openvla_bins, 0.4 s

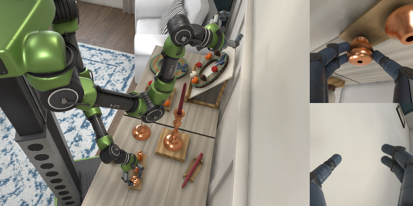R 273 -271 873, 69 -47 55, -59 -81 4, 70, tips 0 -44 145, 12 43 147, -12 43 147. L -102 393 1266, 21 85 48, 80 -43 42, 36, tips 0 26 145, 12 -27 146, -12 -27 146. Base. Camera 1279, 5 -65 -76

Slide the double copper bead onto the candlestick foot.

128 128 128 128 128 128 142 128 128 128 128 128 128 128 128 128 132 95 101 127 130 129 44 128 131 129 128 126 128 128 126 128 128 128 128
